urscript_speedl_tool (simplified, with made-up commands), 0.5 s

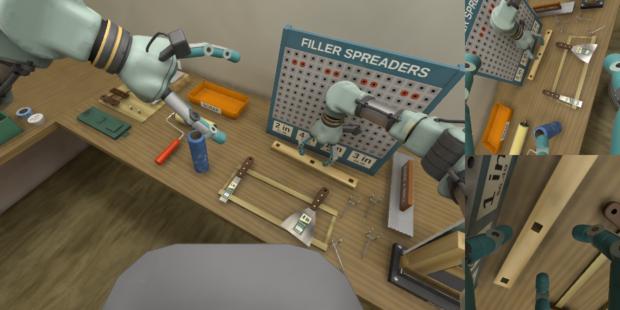R 291 607 487, 0 100 0, -57 0 -82, 77, tips 0 -47 146, 40 23 146, -40 23 147. L -39 251 320, 71 67 22, 20 10 -97, 142, tips 0 82 147, 71 -41 147, -71 -41 147. Base. Head 0 51. Camera 691, 0 79 62, 100 0 0

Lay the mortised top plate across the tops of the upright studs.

right: speedl(in_tool([-0.003, -0.002, 0.041, 0.00, 0.00, 0.00]), a=5)
right: rq_move(129)
right: set_thumb([0.000, 0.008, 0.000])
right: set_index([-0.012, -0.006, 0.000])
right: set_middle([0.012, -0.005, 0.000])
left: speedl(in_tool([0.000, 0.001, 0.000, 0.00, 0.00, 0.00]), a=5)
left: rq_move(0)
left: set_thumb([0.000, 0.000, 0.000])
left: set_index([0.000, 0.000, 0.000])
left: set_middle([0.000, 0.000, 0.000])
set_base([0.000, 0.000, 0.000])
set_head([0.00, 0.00])
